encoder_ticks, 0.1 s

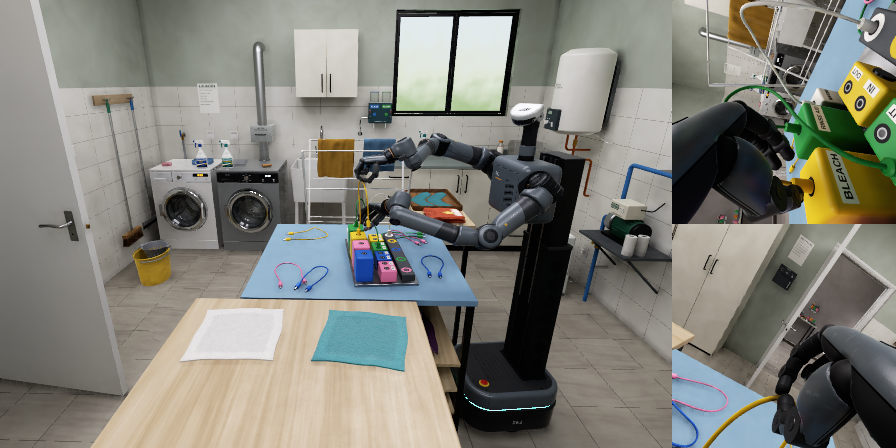R joints 107 29 -89 70 52 -64 89, 767 64 362, 42 5 -91, 90 -16 41, 0, tips 16 37 109, 24 50 109, 6 45 63, -14 43 56. L joints 48 20 -12 64 -113 58 95, 736 31 161, 62 -13 -77, -7 98 -21, 27, tips 17 -25 124, 25 -69 125, 6 -69 124, -14 -68 121. Torso joints 704. Base. Camera 991 1591 736, -8 -94 -34, -100 8 0
3267,2373,1030,2843,2644,1316,3061,0,16,37,109,24,50,109,6,45,63,-14,43,56,2594,2278,1909,2773,763,2705,3125,27,17,-25,124,25,-69,125,6,-69,124,-14,-68,121,704,0,0,2048

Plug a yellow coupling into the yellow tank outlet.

3257,2438,1046,2923,2654,1352,3006,0,18,45,105,24,44,105,6,45,63,-14,43,56,2552,2298,1898,2867,749,2717,3181,27,17,-25,124,25,-68,125,6,-68,125,-15,-68,121,704,0,0,2048
